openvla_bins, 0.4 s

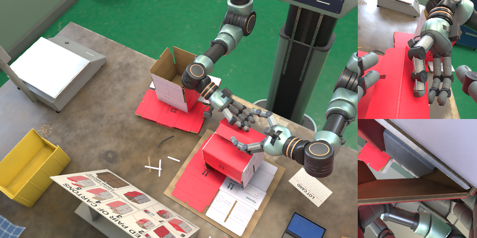R 219 18 1060, 73 68 -8, 40 -32 86, 38, tips 0 -28 146, 12 26 146, -12 27 146. L 202 24 987, -64 -33 69, 55 -83 12, 90, tips 0 54 146, 12 -52 147, -12 -53 146. Base. Camera 1151, -12 -51 -85

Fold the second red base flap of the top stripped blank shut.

128 128 128 129 129 128 77 128 128 128 128 129 128 128 128 128 126 134 134 128 128 128 182 128 128 128 128 128 128 128 128 128 128 128 128
